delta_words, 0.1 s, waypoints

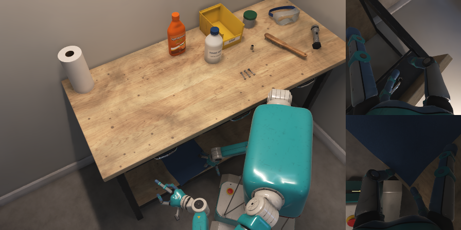R 156 1780 861, -14 97 19, 82 0 57, 50, tips 0 -32 123, 93 0 112, 0 32 123, -93 0 111. L -119 1327 503, -82 31 49, -52 -2 -86, 30, tips 0 22 123, 95 0 110, 0 -22 123, -95 0 110. Camera 2070, -4 82 58, 100 5 0

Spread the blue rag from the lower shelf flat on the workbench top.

R left 3 down 5 away 2 tipaway 0 open 1t500500500i503500497m500500500r498500498 L right 0 tipaway 0 close 1t500500500i501500499m500500499r499500499
